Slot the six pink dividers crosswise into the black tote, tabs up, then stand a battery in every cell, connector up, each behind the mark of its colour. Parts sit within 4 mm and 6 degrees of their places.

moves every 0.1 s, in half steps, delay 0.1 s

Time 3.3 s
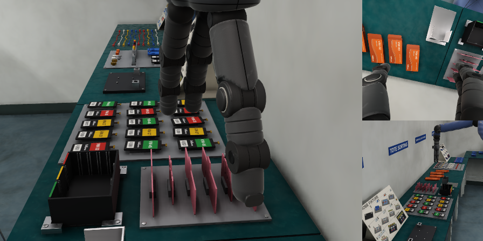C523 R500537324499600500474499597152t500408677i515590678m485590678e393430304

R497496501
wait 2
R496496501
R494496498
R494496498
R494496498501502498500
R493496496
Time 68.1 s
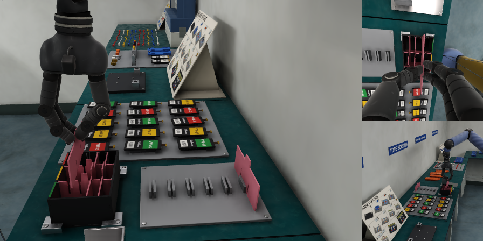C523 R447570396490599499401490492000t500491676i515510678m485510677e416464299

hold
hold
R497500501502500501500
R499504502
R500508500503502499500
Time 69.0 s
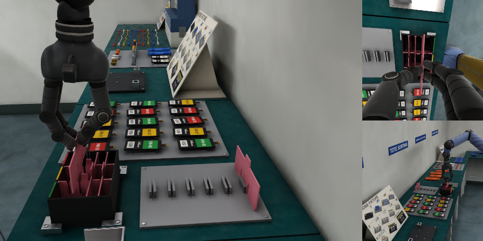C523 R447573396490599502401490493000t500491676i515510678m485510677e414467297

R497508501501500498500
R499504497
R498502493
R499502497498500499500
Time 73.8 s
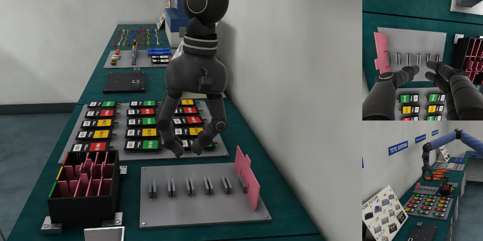C523 R504580401489599499401489492014t500481677i515518678m485517678e442462329

R600500511e542504569
R587498511e539504566
R571496509e532506555
R540498505
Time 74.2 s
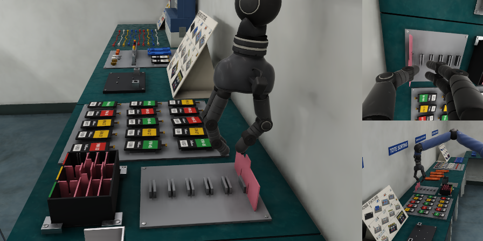C523 R522580403488599499401488491014t500481677i515518678m485517678e448462340

hold
R498496499
hold
hold
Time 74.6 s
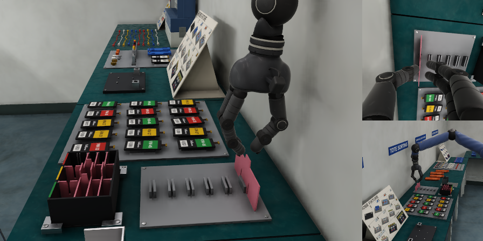C523 R528580403489599499401489491014t500481677i515518678m485517678e450462343

hold
hold
hold
R502512501
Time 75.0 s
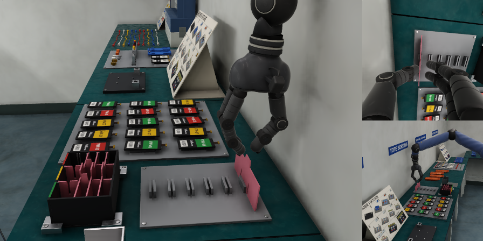C523 R528580403490599499401489491014t500481677i515518678m485517678e450462344

R508528503
R505536504
R499530504
R496514501
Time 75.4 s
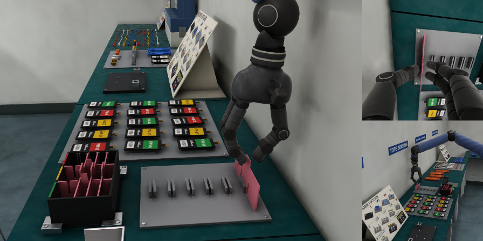C523 R529587404489599499401489491014t500481677i515518678m485517678e452466345

hold
R496496501
hold
Rt500506500i500495500m500495500
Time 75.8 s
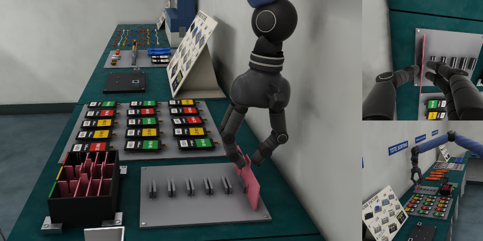C523 R529588403490599499401490491014t500481677i515518678m485517678e452466344

hold
Rt500506500i500495500m500494500
Rt500506500i500495500m500494500
Rt500505500i500495500m500494500
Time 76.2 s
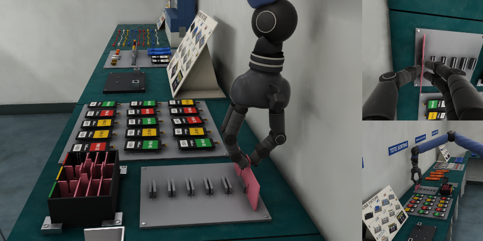C523 R529588403490599499401490491003t500487677i515513678m485512678e452466344

Rt500502500i500495500m500499500
Rt500504498i500498499m500496498
Rt500512494i500493496m500491495
Rt500519491i500488494m500485494
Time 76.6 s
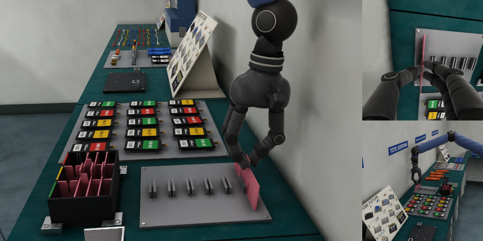C523 R529588403490599499401490491000t500489677i515511678m485510679e452466344

Rt500520490i500486494m500484493
R497474501i500486494
R497436501
R487408502e484458499
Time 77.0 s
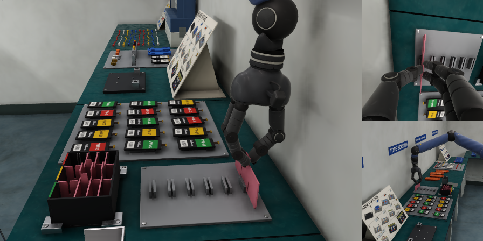C523 R529583403490599499401490491000t500490676i515510678m485509678e451464344

R466400499e475452487
R438422496e467466466
R408460492e459486440
R389492490e459502429
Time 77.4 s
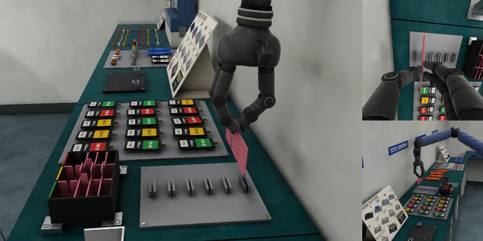C523 R517567402491600499401491491000t500490676i515510678m485509678e443456335

R384502488e459510429
R383502490e458514431
R381502491e457516433
R381502491e459518435
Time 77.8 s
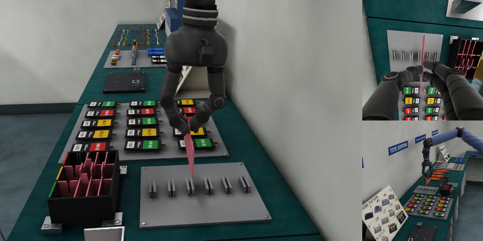C523 R493568400491600499401491491000t500490676i515510678m485509678e433457320

R381502489e457518439
R383502490e457518441
R383502490e458522443
R382502492501500504500e458524443
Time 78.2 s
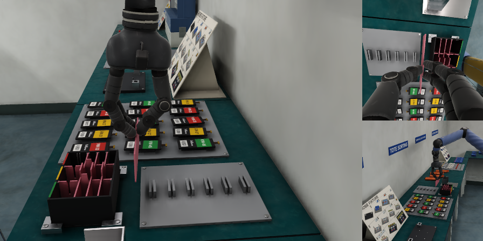C523 R468569398491600499401491491000t500490676i515510678m485509678e423460307

R381502491e459526448
R387502489e461526453
R401502492e465522459
R430500495
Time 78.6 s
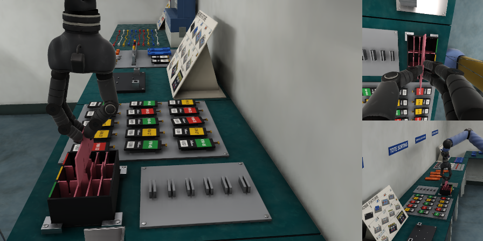C523 R448569396491600499401491491000t500490676i515510678m485509678e416464300

R466498499
hold
R499500504
hold
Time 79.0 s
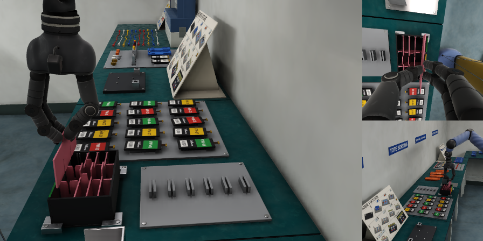C523 R442570395490599499401489491000t500490676i515510678m485509678e414465297

hold
hold
R497496501
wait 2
R497498501
R497502501503500499500
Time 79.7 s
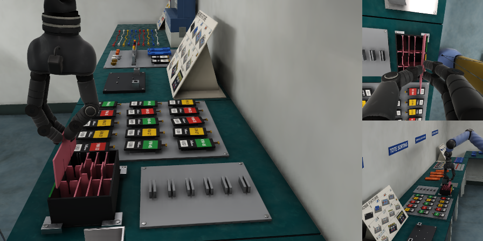C523 R442570395489599499401489491000t500490676i515510678m485509678e414465297

R499506502505500498500
R500508500505498498500
R500508500505498498500
R500508500505498498500
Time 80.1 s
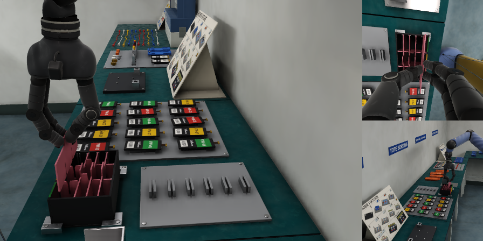C523 R442572395490600502401491490000t500490676i515510678m485509678e412468295

R497508501504500499500
R497510501
R498510499
R499506497
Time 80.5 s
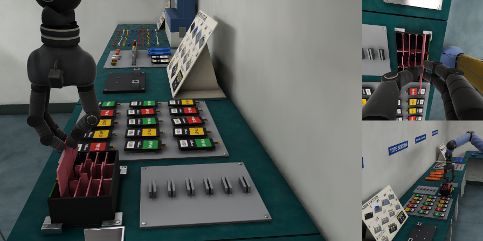C523 R442574395491599504401491490000t500490676i515510678m485509678e411471293

R498502495
R497502497
R497504503496500499500
R497506508492498499500
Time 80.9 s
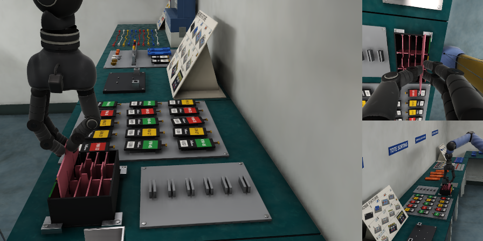C523 R442576394491600504401491490000t500490676i515510678m485509678e411472293

R497508508
R498508506494500498500
R497504503
hold
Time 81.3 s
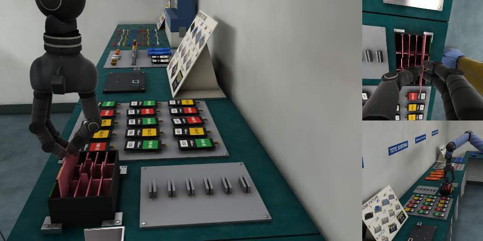C523 R442578395492600500401492490000t500490676i515510678m485509678e414470296

hold
R497512501e500504500
R497526503
R497532503
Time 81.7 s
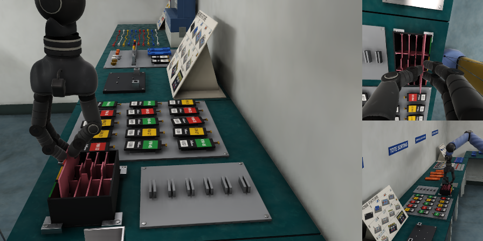C523 R442580395491600499401491490000t500490676i515510678m485509678e415469297

R497528501500500500500
R497516501
hold
hold
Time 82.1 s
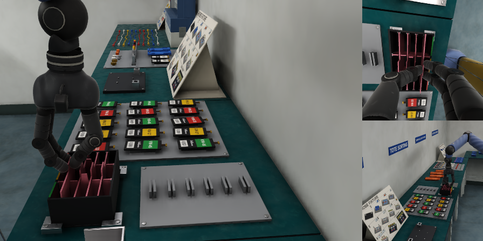C523 R442585396491600499401491490000t500490676i515510678m485509678e417471298

hold
Rt500514494i500489496m500488495
Rt500505498i500496498m500496498
Rt500499500i500501500m500501500
Rt500498500i500502500m500502500
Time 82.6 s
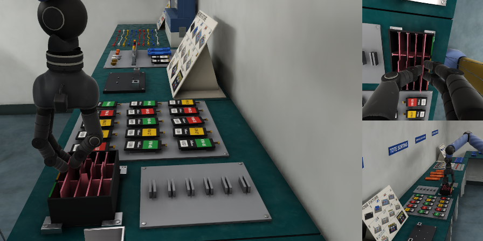C523 R442585396491600500401491490000t500490677i515510678m485509678e417472297

Rt500497500i500503500m500503500
Rt500496500i500504500m500503500
Rt500496500m500503500
Rt500496500i500501500
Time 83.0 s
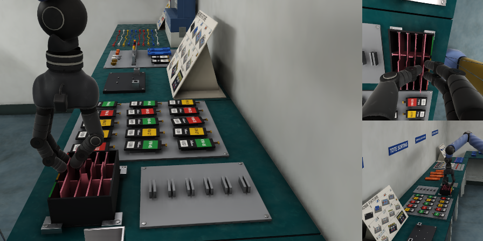C523 R442585396491600500401491490003t500488676i515514678m485513678e417472297

Ri500499500
Rt500496501
hold
hold
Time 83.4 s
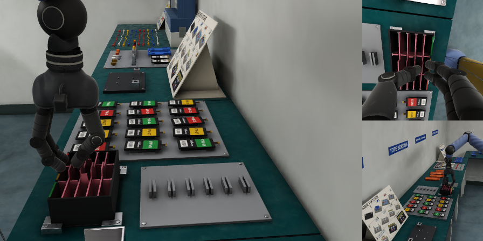C523 R442585396491600500401491490006t500485676i515514678m485515679e417471297

Rt500496501
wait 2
R499492502t500496502
R499482504500502500500t500491502i500504500m500504500
R497468516500506500500t500481501i500513500m500513500
R495460532500512500500t500473500i500521500m500520500
R495472558498524499500t500484499e529466538
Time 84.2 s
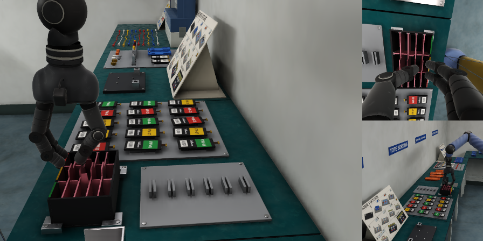C523 R442580398491600500401492493027t500472677i515521678m485522679e418468299

R494490578498534499500t500495499i500511500e548464558
R495500589498538499500e555470567
R495500589500538500500t500502500e551478566
R494500587501538498500e549482567
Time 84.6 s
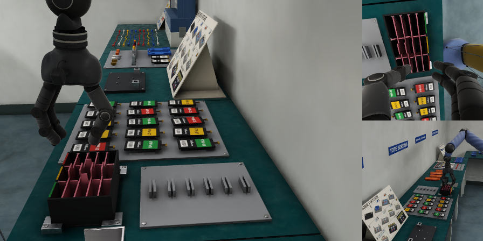C523 R442579414492600500402492517051t500462676i515536678m485535679e430460315

R494502587501538498500e548486569
R493504589501538498500e548490571
R495506589503538499500e545494572
R495510589501538498500e546496575
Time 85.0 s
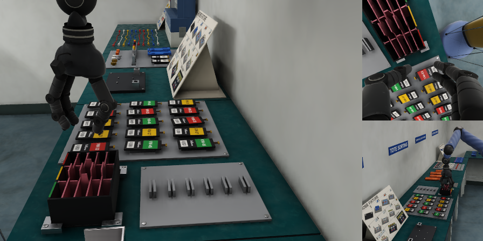C523 R441580432494600501410494544051t500462677i515536678m485535679e441456332

R495512589501538498500e546502581
R493512589501538498500e542504580
R493512589503538499500e538508581
R493514589503538499500e536508582
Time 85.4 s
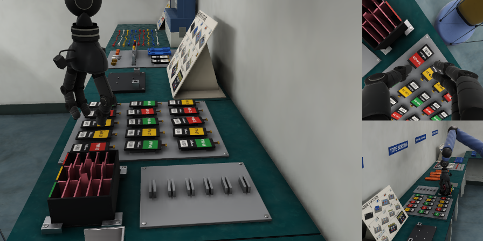C523 R441582448495600501424496564051t500462677i515536678m485535679e449455347

R496512587501538498500e533508583
R496512587501538498500e530510584
R494512587501538498500e528514586
R493512589501538498500e525514587
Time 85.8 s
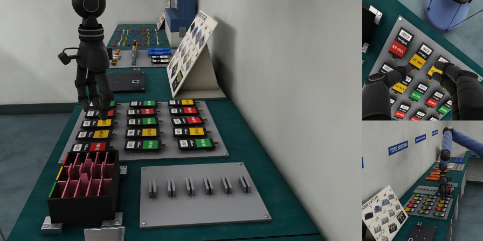C523 R441586469497600502448497585051t500462677i515536678m485535679e458456372

R493512589501538498500e521516587
R496512587501538498500e517518586
R494512587501538498500e516520584
R494510580501534498500e512518578
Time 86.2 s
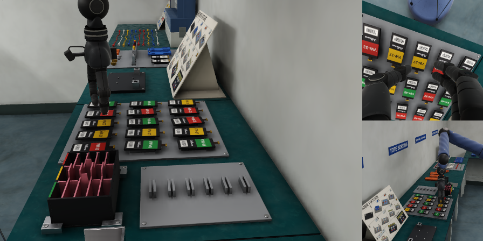C523 R440589488499600502474498596051t500462677i515536678m485535679e462458393

R495510570501528498500e509518566
R497506541501518498500e507514536
R497500516e504508508
Re502504494
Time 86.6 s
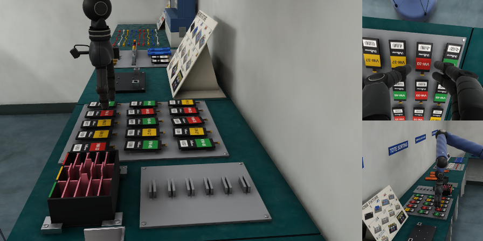C523 R440591499500600501491499600051t500462677i515536678m485535679e463460403

hold
hold
hold
hold
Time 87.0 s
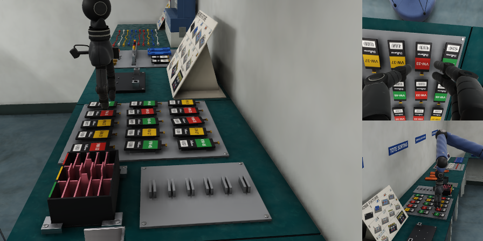C523 R440591499500600502491498600051t500462677i515536678m485535679e463460403

hold
R500516500
R501536503
R501544503
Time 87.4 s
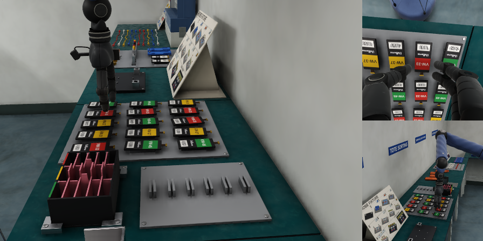C523 R440593499500600502491498600051t500462677i515536678m485535679e464461403

R499540502
R497526501e508522501
R497514501e504512499
R499502502500500500500e501502496
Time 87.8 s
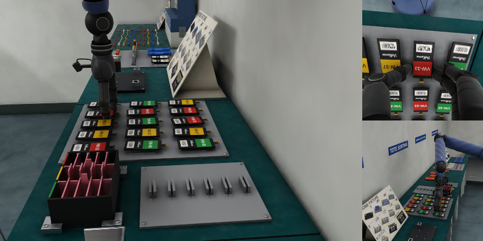C523 R440601500500600502491498600051t500462676i515536678m485535679e466467405

hold
hold
hold
Rt500508500i500491500m500494499
Rt500511500i500490500
